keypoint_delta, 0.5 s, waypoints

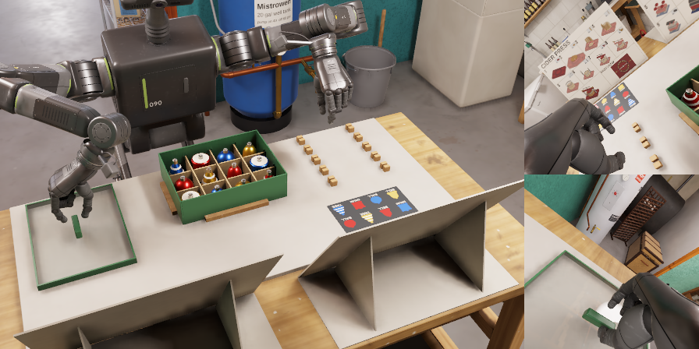R -427 909 985, -4 100 -2, -94 -5 -35, 17, tips 15 24 125, 16 69 126, 6 44 74, -10 40 66, -21 39 60. L 147 814 1236, 1 100 -4, -34 4 94, 17, tips 15 -24 124, 15 -70 125, 7 -43 74, -10 -40 66, -21 -39 60. Base. Camera 1852, -1 63 78, 100 1 0

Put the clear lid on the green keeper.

R500503500496499499505500502t500500500i500500500m500500500r500500500l500500500 L544511530499499493504499505t500500500i500500500m500500500r500500500l500500500 B500500500
